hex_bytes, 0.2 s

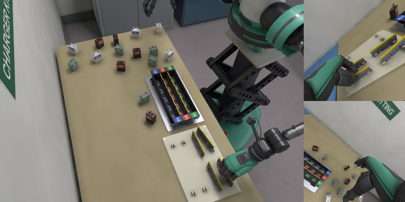R 40 619 923, 0 100 0, -92 0 -40, 96, tips 15 -12 123, 21 106 124, 4 106 125, -13 107 122, -28 104 102. L 278 908 353, -8 100 -3, 94 8 33, 0, tips 15 -41 125, 24 -54 125, 6 -54 125, -10 -40 64, -21 -39 57. Base. Camera 1751, 0 80 59, 100 0 0

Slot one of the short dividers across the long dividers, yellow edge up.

8008008008008008000008008008008008008008008008008008008008008008007FE7FE7F9800800800FFF8077E77F07FF8127F87FD8117F78008007E98037F37E9800800800
